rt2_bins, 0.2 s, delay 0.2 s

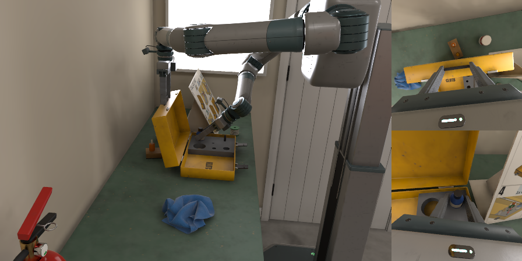R 526 -256 53, 72 -19 -67, -25 -97 0, 48. L 667 -118 272, 0 0 -100, 0 -100 0, 80. Base. Camera 380 1325 738, 10 -92 -38, -99 -12 3

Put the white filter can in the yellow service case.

0 125 124 158 127 149 151 149 128 128 128 128 128 128 116 128 128 128
